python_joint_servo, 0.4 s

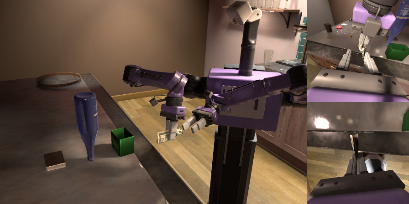R joints 130 73 68 128 63 106 58, 439 -265 144, 29 -1 -96, -59 -79 -17, 6. L joints 123 -7 75 120 6 91 83, 375 -202 159, 81 -52 -28, -57 -81 -15, 40. Torso joints 746. Camera 1367 -70 663, -89 -25 -37, -28 96 0
right.servo_j([2.277, 1.274, 1.195, 2.235, 1.092, 1.843, 1.014])
right.gripper.move(0.006)
left.servo_j([2.146, -0.128, 1.311, 2.091, 0.106, 1.597, 1.442])
left.gripper.move(0.040)
torso.move(0.746)

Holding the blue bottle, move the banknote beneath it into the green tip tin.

right.servo_j([2.340, 1.535, 1.154, 2.281, 1.043, 1.899, 0.467])
left.servo_j([2.122, 0.129, 1.338, 2.149, 0.284, 1.531, 1.335])
